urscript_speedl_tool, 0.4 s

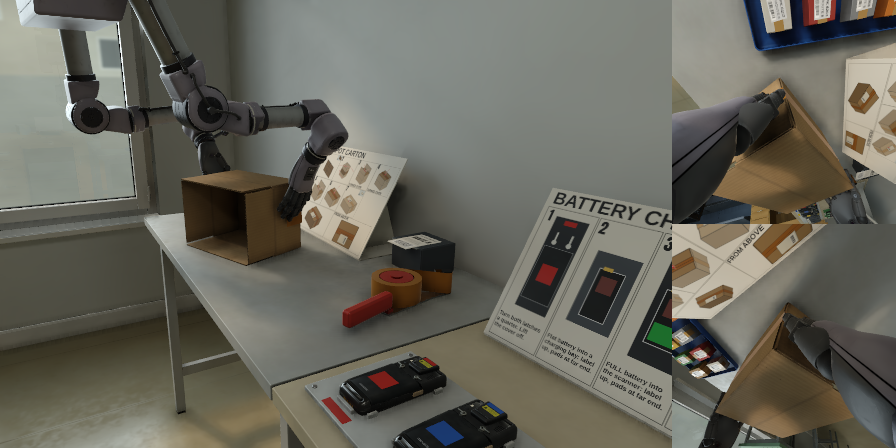R -143 232 1308, -76 17 62, 9 98 -16, 29, tips 56 104 74, 30 142 98, 5 154 101, -20 144 98, -44 122 85. L -308 234 1444, 75 17 -64, 18 -98 -6, 30, tips 56 -104 74, 30 -142 97, 5 -154 101, -20 -144 98, -44 -122 85. Base. Camera 434, 0 26 96, 100 -1 0

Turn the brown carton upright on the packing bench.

speedl(in_tool([-0.025, 0.012, -0.058, 0.01, 0.02, -0.23]), a=5) # right
rq_move(192) # right
set_thumb([0.000, 0.000, 0.000]) # right
set_index([-0.001, 0.004, -0.002]) # right
set_middle([0.000, 0.000, 0.000]) # right
set_ring([0.000, 0.004, -0.003]) # right
set_little([0.000, 0.000, 0.000]) # right
speedl(in_tool([-0.025, -0.013, -0.057, 0.00, 0.05, 0.25]), a=5) # left
rq_move(195) # left
set_thumb([0.000, 0.000, 0.000]) # left
set_index([0.000, -0.003, 0.000]) # left
set_middle([0.000, 0.002, 0.003]) # left
set_ring([0.000, -0.002, -0.002]) # left
set_little([0.000, 0.000, 0.000]) # left
set_base([0.000, 0.000, 0.000])
